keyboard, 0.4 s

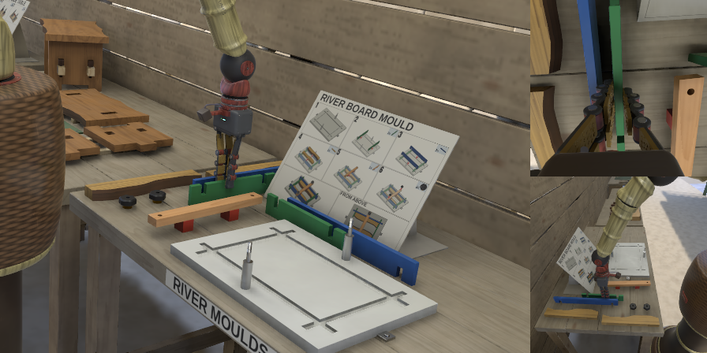R -32 572 1634, 0 100 -1, 62 0 -78, 11. Base. Camera 1464, 3 32 95, 99 -10 0

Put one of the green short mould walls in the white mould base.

> r23 x11
